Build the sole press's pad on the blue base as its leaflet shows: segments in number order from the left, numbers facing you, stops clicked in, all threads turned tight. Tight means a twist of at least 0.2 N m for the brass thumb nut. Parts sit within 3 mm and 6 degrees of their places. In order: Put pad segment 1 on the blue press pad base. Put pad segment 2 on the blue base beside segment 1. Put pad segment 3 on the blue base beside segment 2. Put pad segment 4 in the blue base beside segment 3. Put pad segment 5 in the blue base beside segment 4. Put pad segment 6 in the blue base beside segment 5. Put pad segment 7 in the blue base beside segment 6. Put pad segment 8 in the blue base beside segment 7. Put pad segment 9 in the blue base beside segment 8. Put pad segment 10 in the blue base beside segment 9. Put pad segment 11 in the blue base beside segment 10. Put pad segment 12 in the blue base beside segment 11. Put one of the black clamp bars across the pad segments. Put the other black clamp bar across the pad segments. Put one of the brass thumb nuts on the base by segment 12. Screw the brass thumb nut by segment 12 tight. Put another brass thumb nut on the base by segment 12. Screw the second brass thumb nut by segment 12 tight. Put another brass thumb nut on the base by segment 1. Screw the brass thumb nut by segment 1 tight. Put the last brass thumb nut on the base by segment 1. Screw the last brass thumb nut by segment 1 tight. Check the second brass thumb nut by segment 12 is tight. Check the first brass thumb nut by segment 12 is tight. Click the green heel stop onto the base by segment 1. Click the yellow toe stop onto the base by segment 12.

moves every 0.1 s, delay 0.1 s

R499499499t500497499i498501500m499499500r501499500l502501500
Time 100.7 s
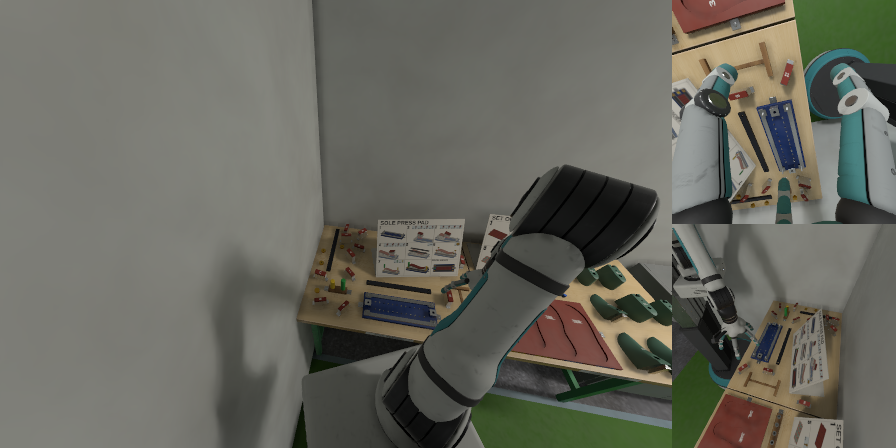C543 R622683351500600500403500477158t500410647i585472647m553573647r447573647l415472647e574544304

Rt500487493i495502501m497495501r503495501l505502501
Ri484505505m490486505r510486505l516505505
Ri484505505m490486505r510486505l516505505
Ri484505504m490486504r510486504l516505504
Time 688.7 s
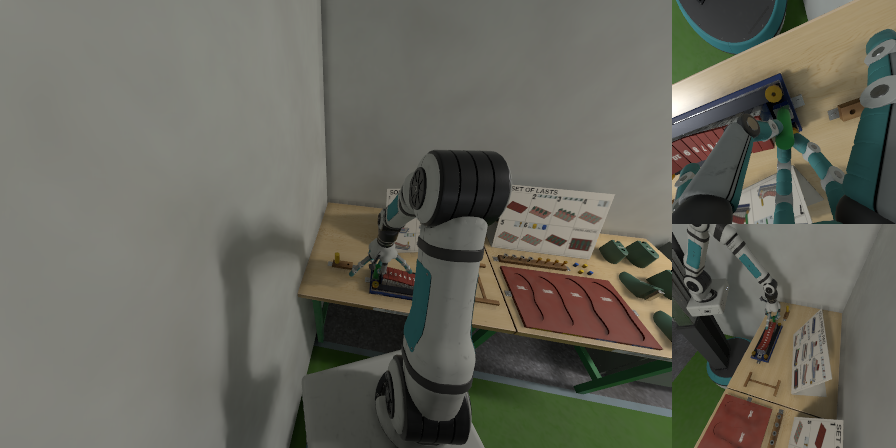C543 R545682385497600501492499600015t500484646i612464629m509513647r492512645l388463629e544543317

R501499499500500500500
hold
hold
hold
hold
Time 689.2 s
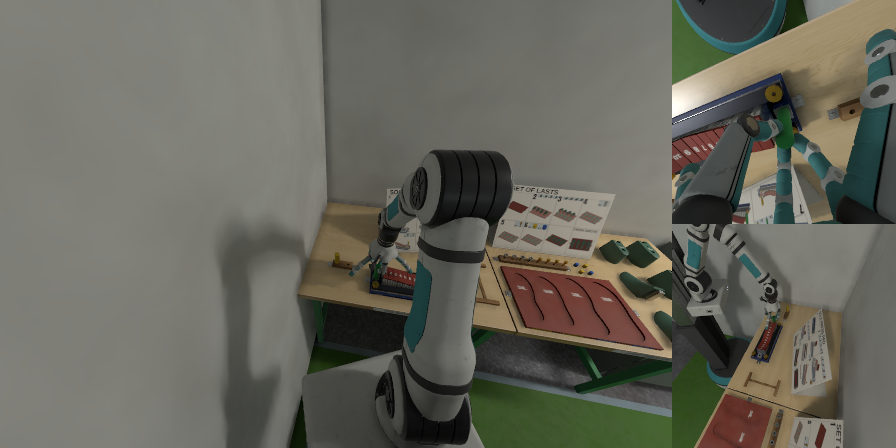C543 R545682384497600501493499600016t500484646i612464629m510513647r491512646l388463629e544543316

R501499499
R501497499
R501497499
R501497499
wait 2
Rt500491498m504506500r496506500
hold
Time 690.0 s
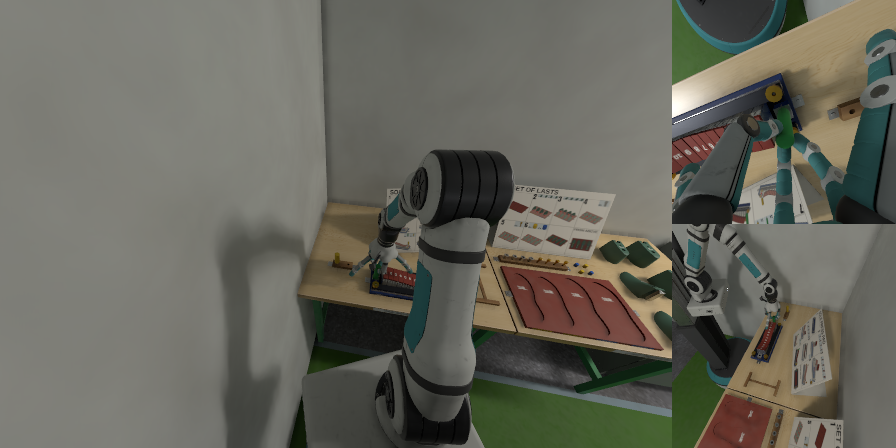C543 R545682384497600501493499600016t500484646i612464629m510514647r491512646l388463629e544543315

Rt500490498r496506500
Rt500487499m504506499r496506499
Rt500492502m505506500r495506500
Rt500496502m504506500r494507501
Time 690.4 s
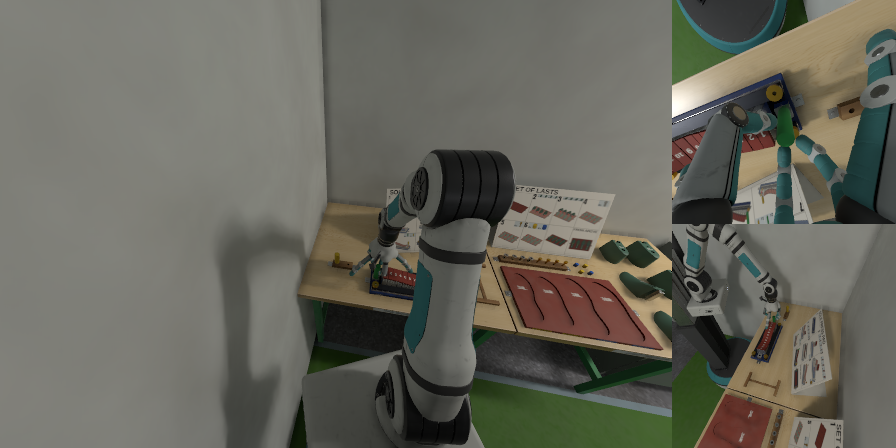C543 R545681384497600501493499600035t500471644i612464629m514520646r487519645l388463629e544543315

hold
Rt500501501r498503501
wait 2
Rt500503501m499498500r501498501
Rt500503500
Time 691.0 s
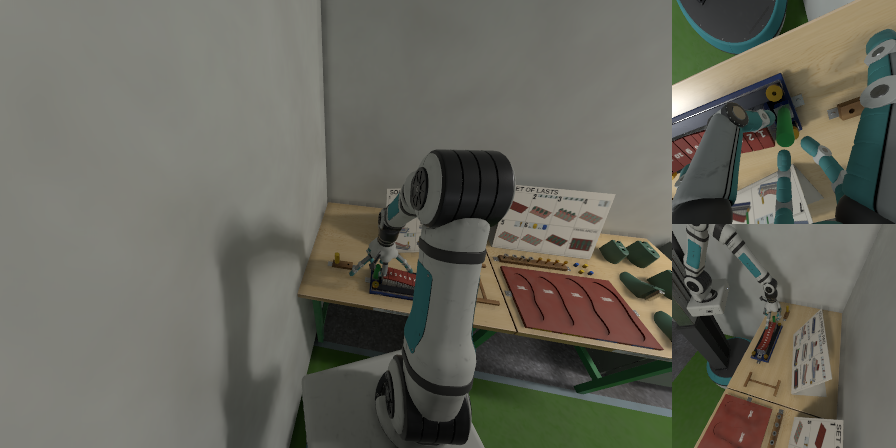C543 R545681384497600501493499600045t500469647i612464629m518525647r482525646l388463629e544543315

Rt500502500
hold
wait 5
R499488500
R496478502500501500500
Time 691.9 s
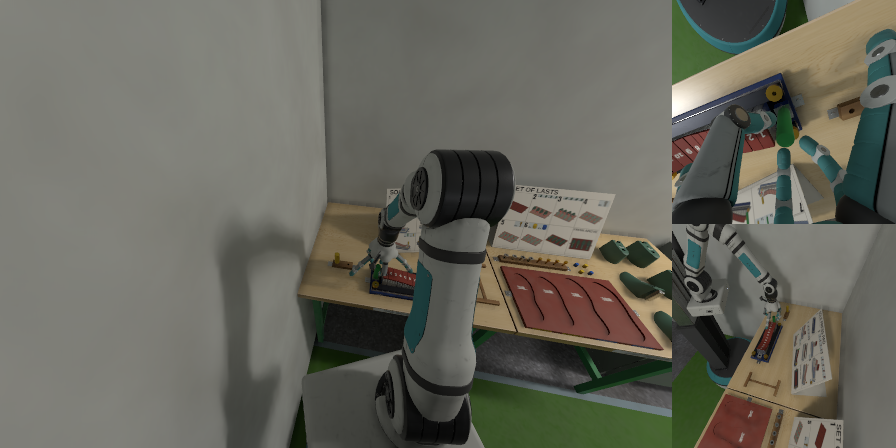C543 R545681384497600501493499600041t500471647i612464629m516523647r483523647l388463629e544543315

R485477507500505500500
R473482513500509500500
R460489521499514499500
R451497525499518499500
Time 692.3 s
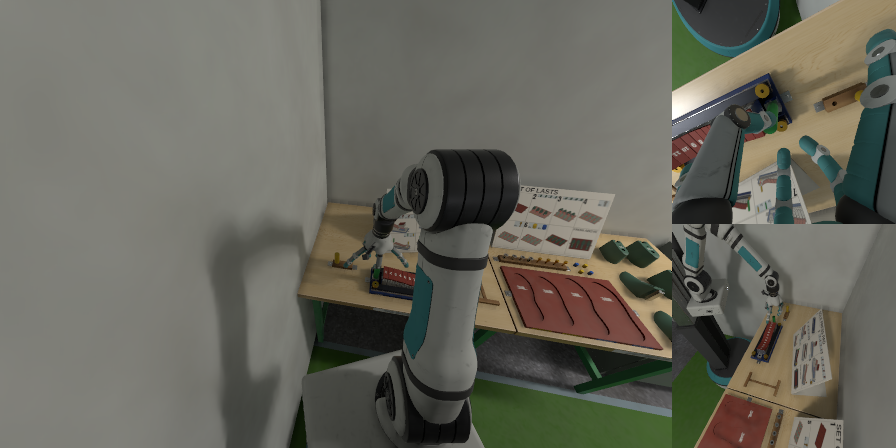C543 R539672387497600501500499600041t500471647i612464629m516523647r483523647l388463629e542541312

R448503527499520499500
R449506526500520500500
R455511523500517500500
R464514518500513500500
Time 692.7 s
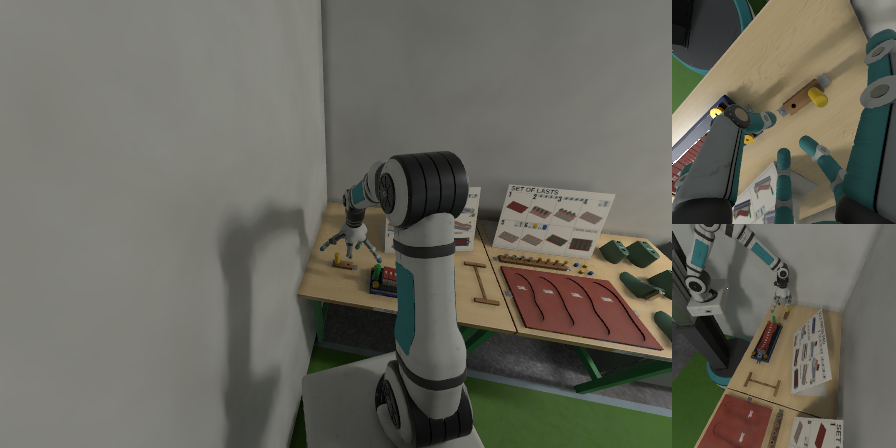C543 R517673399500600500529501596041t500471647i612464629m516523647r483523647l388463629e533547321

R478516511501509500500
R490515505501505501500
R497509501
hold
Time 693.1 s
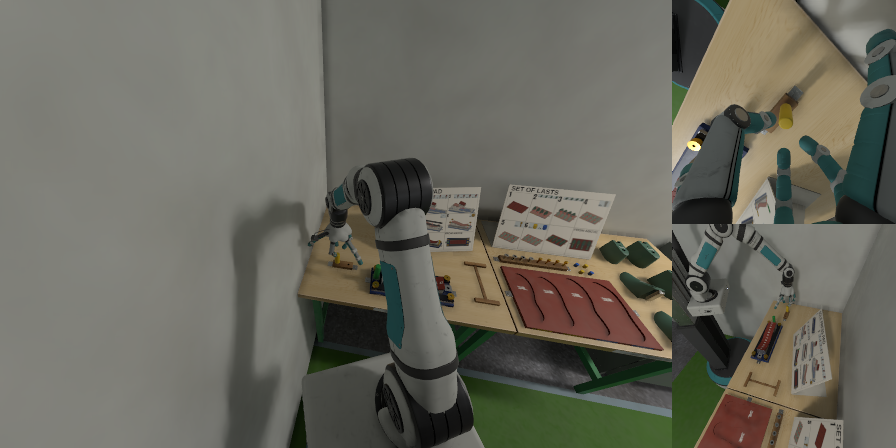C543 R505680404501600499542500591041t500471647i612464629m516523647r483523647l388463629e527553328

hold
hold
hold
R501509500
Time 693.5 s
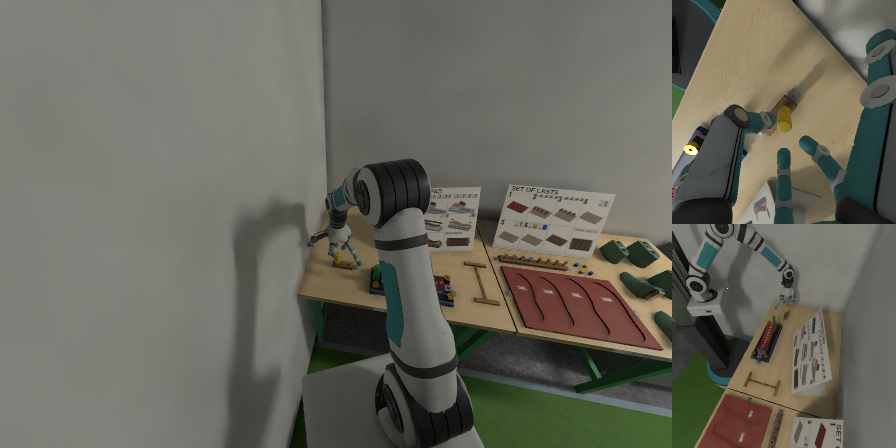C543 R505681405500600500543500590041t500471647i612464629m516523647r483523647l388463629e527554329

R501518501
R501519500
R501515499
R501508499
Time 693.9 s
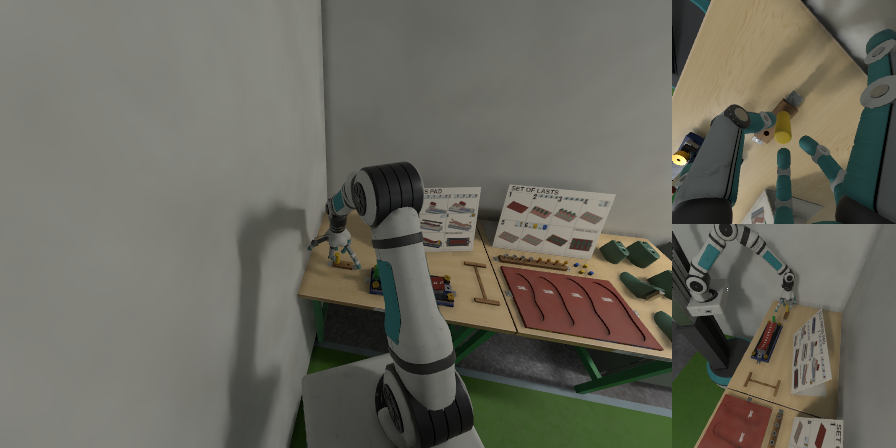C543 R505688405500600499543501590041t500471647i612464629m516523647r483523647l388463629e526557332

R501502499
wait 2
Rt500502500i501499500m499498500r502498500l499500500
Rt500506500m497495500r504495500
Rt500509500m495493500r506492500
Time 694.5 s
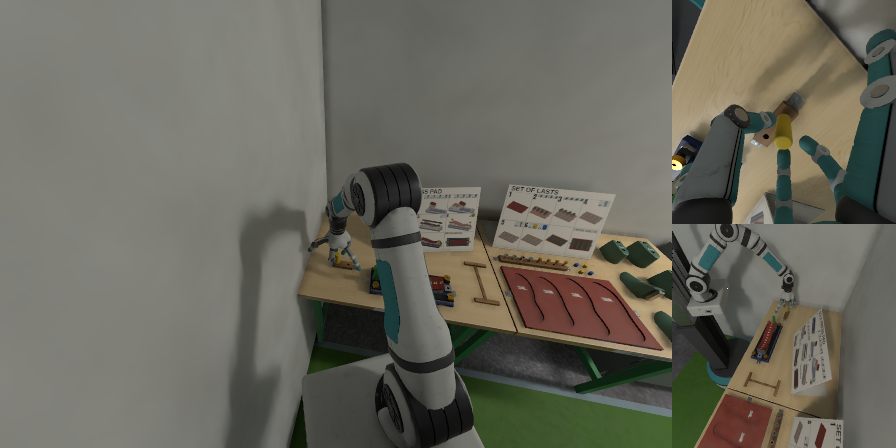C543 R505689405500600500543500590040t500472647i613464629m516523647r483522647l388463629e526558333

Rt500511500m493491500r507491500
Rt500511500m493490500
Rt500506499m496495499r504494499
Rt500502499m499498499r502497499
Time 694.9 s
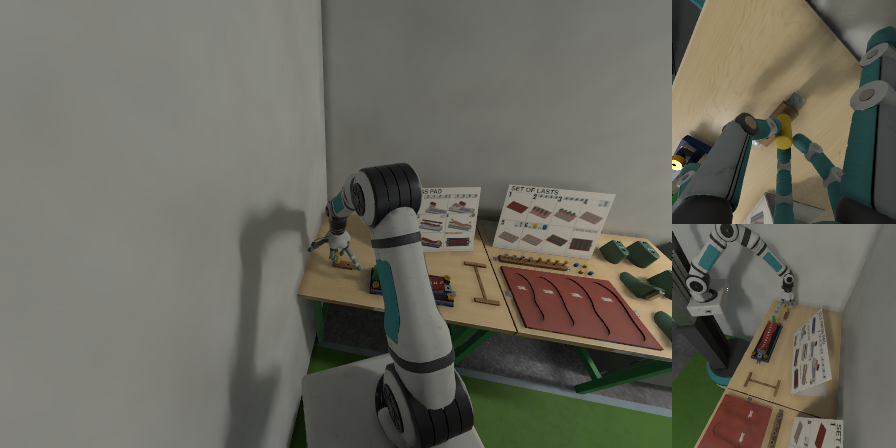C543 R505689405500600500543500590020t500483647i613463629m510514648r490515648l387463629e526558333

Rt500511493i498501502m494491493r507490493l503501502
Rt500521487i495502504m489485489r512484488l506502505
Rt500527481i493502506m485480484r515479483l506502505
Rt500527481i494502505m485480484r515479483l506502505
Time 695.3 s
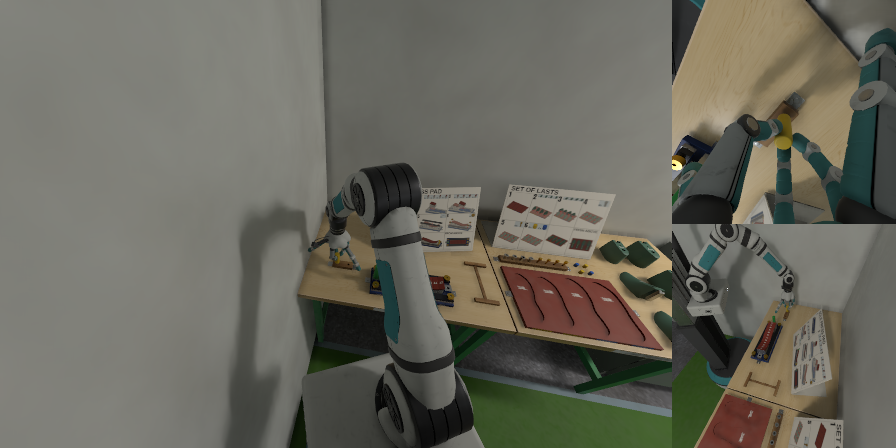C543 R505690405500600500543500590016t500484647i611464631m510513647r491513647l390464631e526558333

Rt500527481i494502505l506502505
Ri505498495l496499496
Ri505498495l493498494
hold
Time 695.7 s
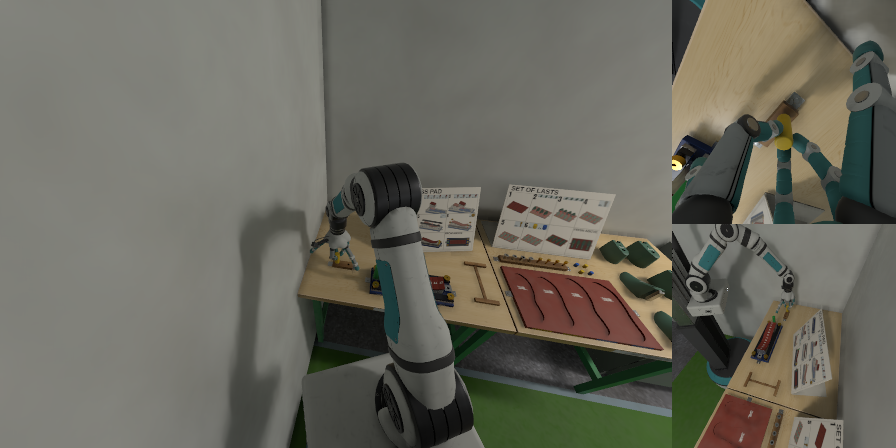C543 R505690405500600500543500590015t500485646i605466636m509513646r491513647l395466636e526558333

Ri503499496
hold
hold
hold
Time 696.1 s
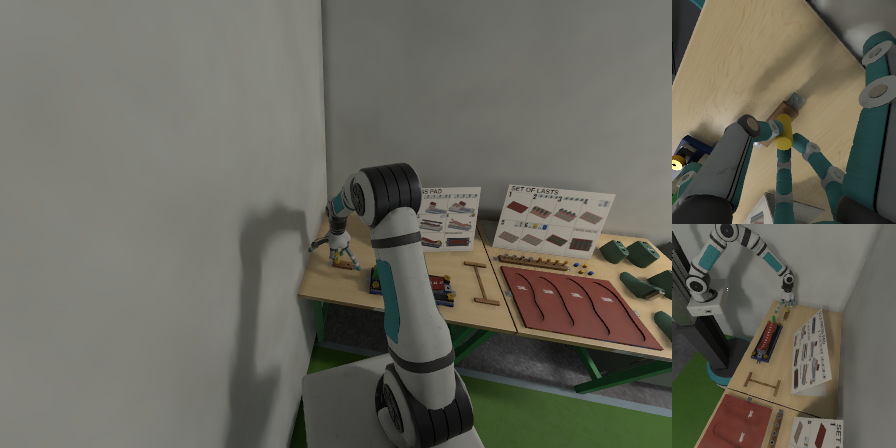C543 R505690405500600500543500590015t500485646i609464631m509513646r491513647l388464630e526558333

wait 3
R501495499
R501490499
R501486499
R502481499
R504472499
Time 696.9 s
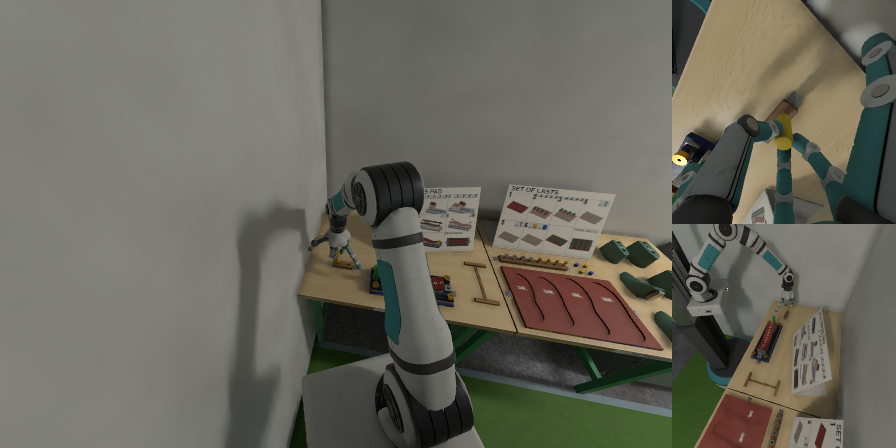C543 R505686405500600500543500590015t500485646i609464631m509513646r491513647l388464630e526556331

R509464497
R521462493
R534465489
R545474486500501500500
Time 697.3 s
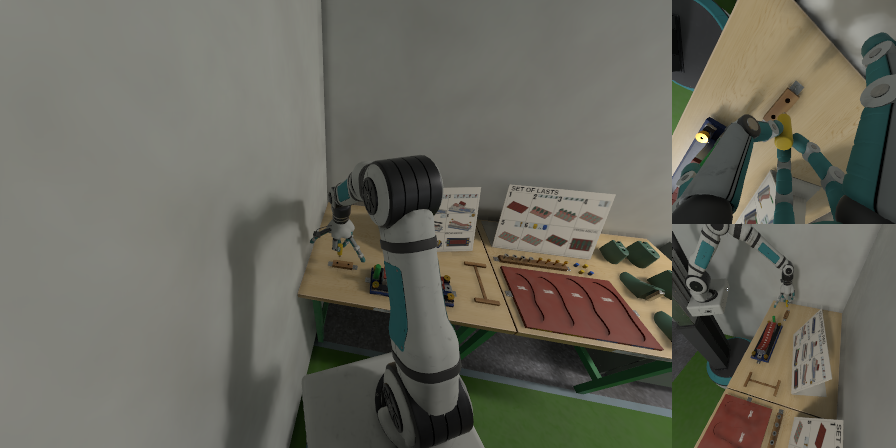C543 R510672404500600500542500591015t500485646i609464631m509513646r491513647l388464630e530549324

R551482484
R553489483
R554493483
R554496483
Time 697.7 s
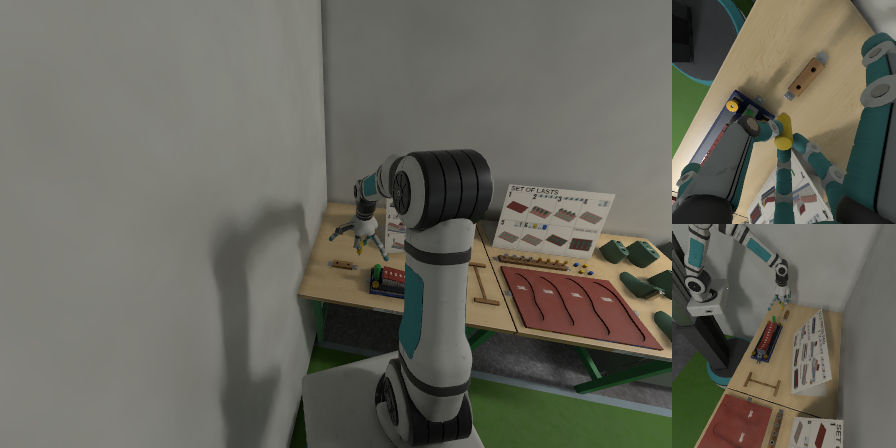C543 R530664397499600500543500590015t500485646i609464631m509513646r491513647l388464630e539542314

R555497482
R555497482
R554498482
R554498483
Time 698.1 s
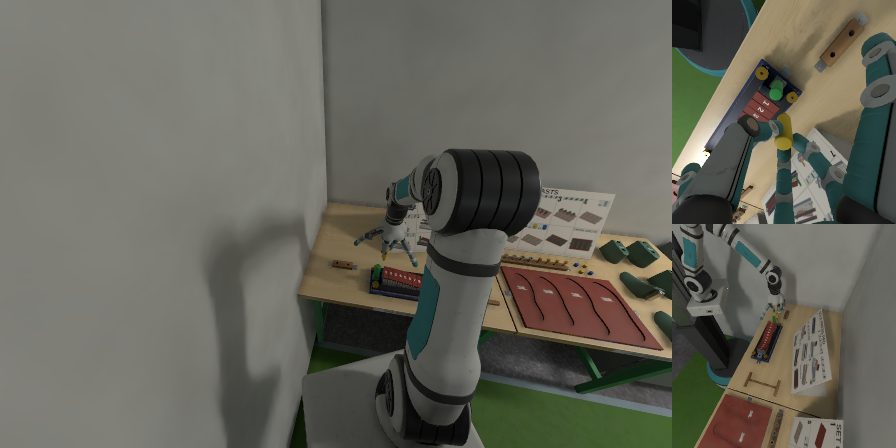C543 R554662390499600500543500590015t500485646i609464631m509513646r491513647l388464630e546539308

R554497483
R554497482
R554498482
R554500483
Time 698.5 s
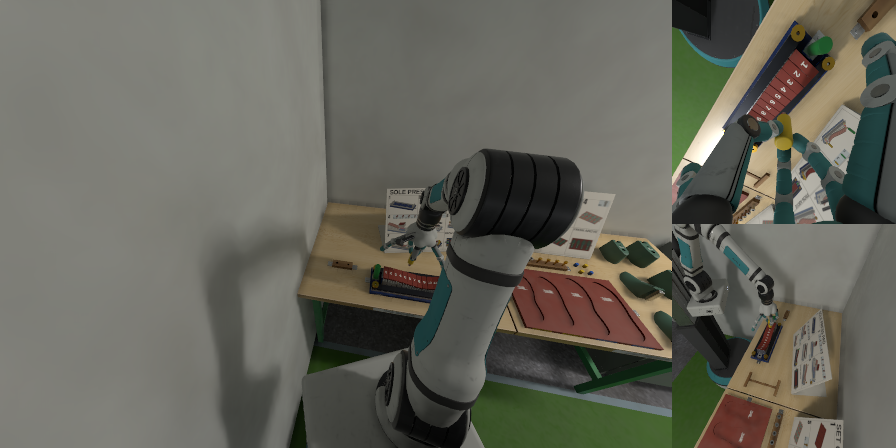C543 R578662382499600500543500590015t500485646i609464631m509513646r491513647l388464630e553538304

R554502483
R552508483
R549515484
R540524487
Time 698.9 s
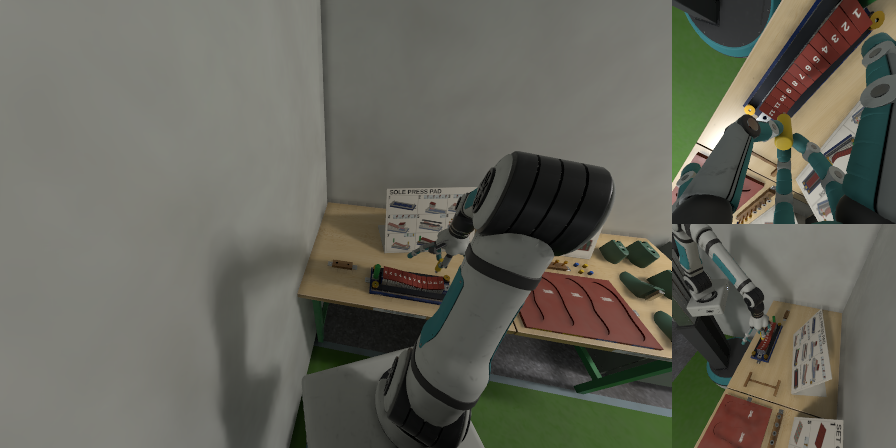C543 R601663375499600500543500590015t500485646i609464631m509513646r491513647l388464630e561540305

R529530491
R515528495
R505521497
R500511498
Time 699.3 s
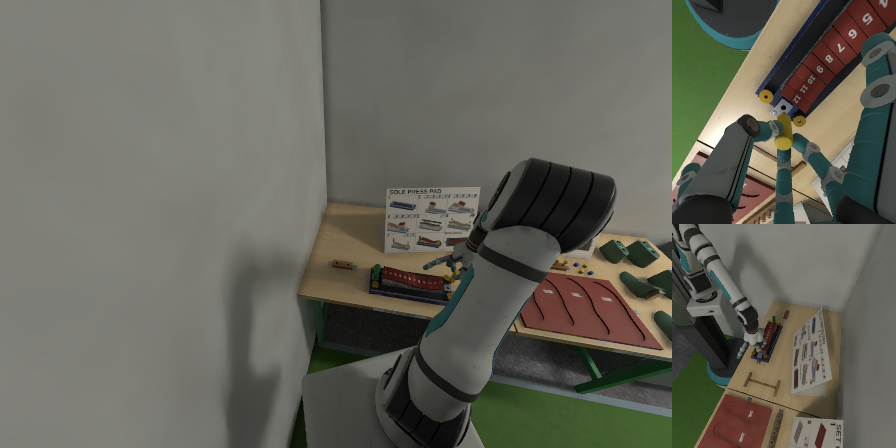C543 R614675371499600500543501590015t500485646i609464631m509513646r491513647l388464630e569545310

R499503499
hold
hold
hold
hold
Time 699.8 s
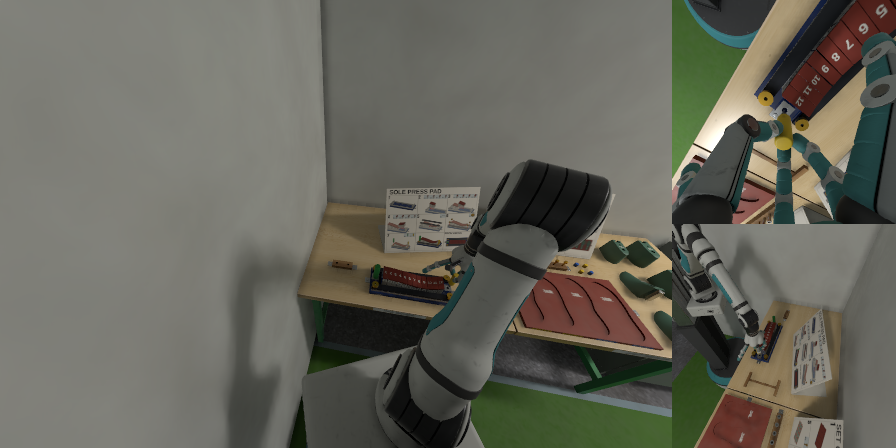C543 R615678371500600500543500590015t500485646i609464631m509513646r491513647l388464630e571546311

hold
R499499499
hold
R499499499
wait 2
R499503500500500499500
R498506500
R498506499501500499500
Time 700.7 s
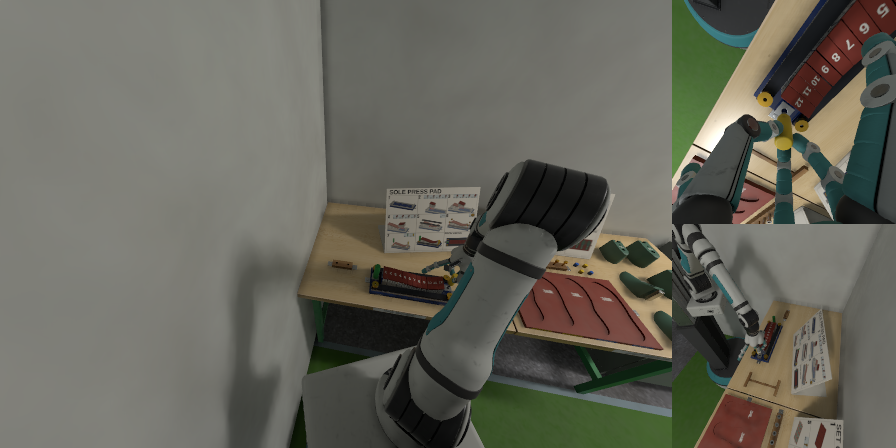C543 R614679371500600500543500590015t500485646i609464631m509513646r491513647l388464630e570546311

R500504499
hold
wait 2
R499500500
R499503500
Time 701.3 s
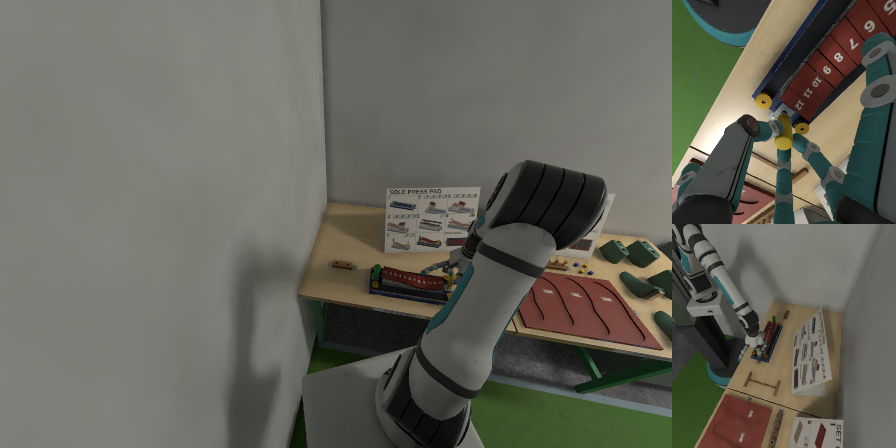C543 R614681371501600501543499590015t500485646i609464631m509513646r491513647l388464630e571547312

R500504499
R500505499
R500505499
R500505499
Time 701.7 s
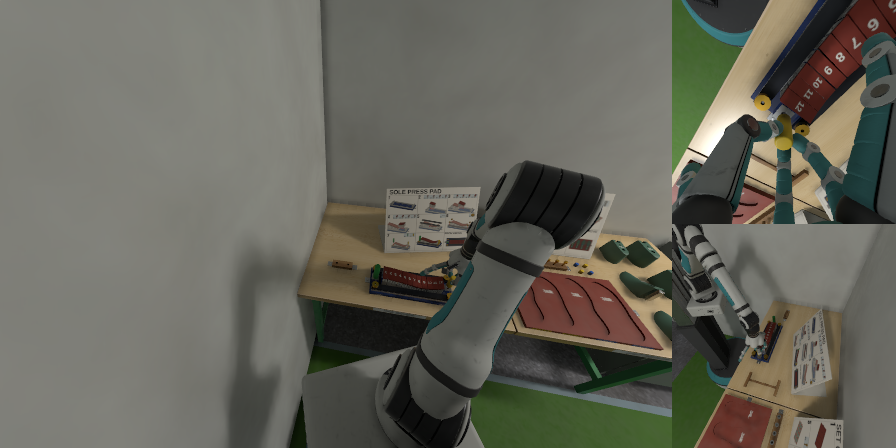C543 R614683371501600501543499590015t500485646i609464631m509513646r491513647l388464630e572547313

R500504499
R499504499
R499504499
R500505499
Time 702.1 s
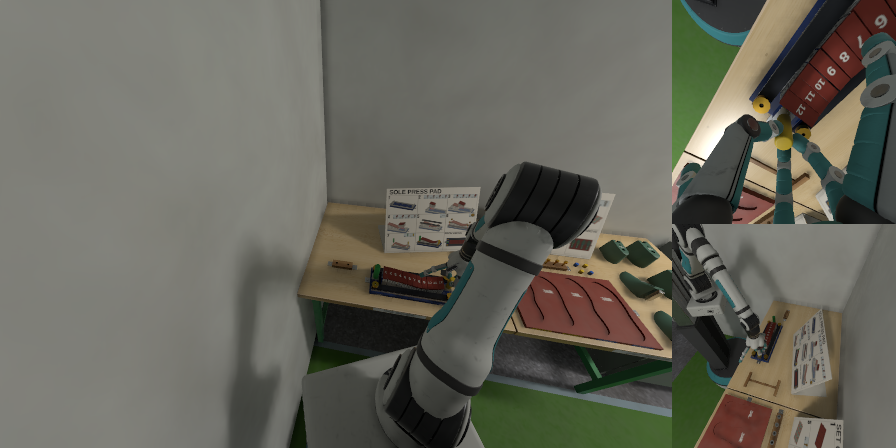C543 R614685371501600501543499590015t500485646i609464631m509513646r491513647l388464630e572548314

R500505499
R500505499
R500507499
R499509499
